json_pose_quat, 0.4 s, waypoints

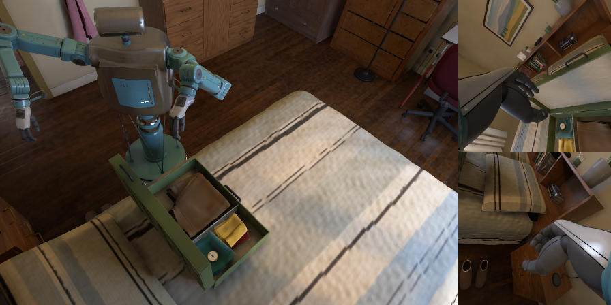R 472 -376 362, -7 0 -100, 100 0 -7, 36, tips 15 21 124, 21 72 125, 4 72 125. L 613 299 578, 30 2 -95, -91 29 -28, 42, tips 15 -18 124, 21 -75 125, 4 -76 125. Base. Camera 1346 423 1409, -61 6 -79, 1 100 7
{"right": {"position": [0.472, -0.376, 0.362], "rotation": [0.022, -0.706, -0.708, 0.025], "gripper": 0.036, "thumb": [0.015, 0.021, 0.124], "index": [0.021, 0.072, 0.125], "middle": [0.004, 0.072, 0.125]}, "left": {"position": [0.613, 0.299, 0.578], "rotation": [0.131, -0.589, 0.793, -0.082], "gripper": 0.042, "thumb": [0.015, -0.018, 0.124], "index": [0.021, -0.075, 0.125], "middle": [0.004, -0.076, 0.125]}, "base": [0.000, 0.000, 0.000]}

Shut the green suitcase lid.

{"right": {"gripper": 0.037, "thumb": [0.015, 0.020, 0.125], "middle": [0.005, 0.072, 0.125]}, "left": {"position": [0.681, 0.159, 0.555], "rotation": [0.169, -0.382, 0.899, -0.129]}}
